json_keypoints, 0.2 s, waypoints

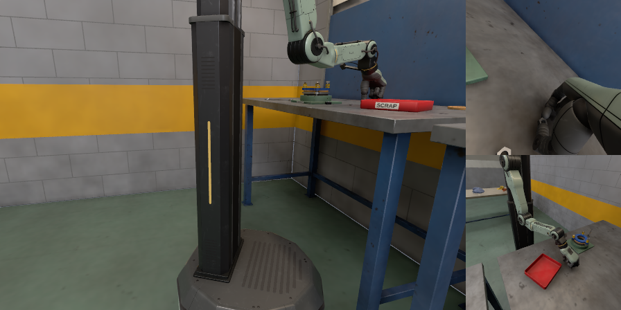R 464 433 861, 0 0 -100, 66 75 1, 3, tips 22 39 128, 25 70 131, 8 54 76, -14 52 68. Base. Camera 141 -896 942, -23 94 -26, 97 24 1
{"arm": {"points": [463.3, 432.1, 981.2, 456.1, 423.8, 861.1, 471.5, 441.3, 861.2], "thumb": [22.2, 39.5, 127.8], "index": [25.1, 70.1, 130.8], "middle": [7.9, 53.7, 75.8], "ring": [-14.3, 52.2, 67.6]}, "base": [0.0, 0.0, 0.000]}

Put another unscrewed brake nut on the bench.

{"arm": {"points": [462.7, 431.9, 977.9, 456.3, 424.5, 857.9, 469.5, 439.5, 858.0], "thumb": [23.2, 43.5, 126.8], "index": [25.1, 66.2, 129.8], "middle": [7.9, 53.5, 75.4], "ring": [-14.3, 52.3, 67.6]}, "base": [-0.1, 0.0, 0.000]}
